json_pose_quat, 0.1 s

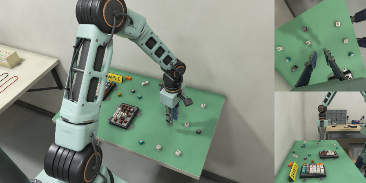R 472 -41 63, 0 0 -100, -100 8 0, 29. Base. Camera -106 -338 847, 57 46 -69, 55 -83 -10
{"arm": {"position": [0.472, -0.041, 0.063], "rotation": [0.002, -0.679, 0.734, 0.001], "gripper": 0.029}, "base": [0.000, 0.000, 0.000]}

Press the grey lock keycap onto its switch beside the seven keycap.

{"arm": {"position": [0.489, -0.102, 0.057], "rotation": [0.003, -0.656, 0.754, -0.005]}}
